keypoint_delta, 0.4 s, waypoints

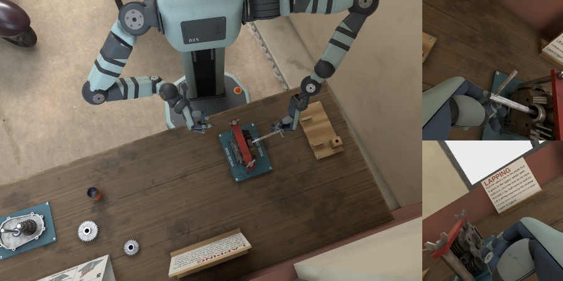R -27 1234 457, 97 17 -16, -16 1 -99, 0, tips 17 37 67, 15 40 104, 5 37 62, -8 34 55. L 194 1221 432, -91 29 -29, -41 -71 58, 0, tips 12 -52 97, 19 -36 103, 4 -25 95, -9 -37 46. Base. Camera 1335, -2 95 31, 100 2 0

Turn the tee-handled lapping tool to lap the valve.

R501500500t500500500i500499500m500500500r500500500 L513508490503514502500486487t507480485i496515491m500502499r500500500 B500500500
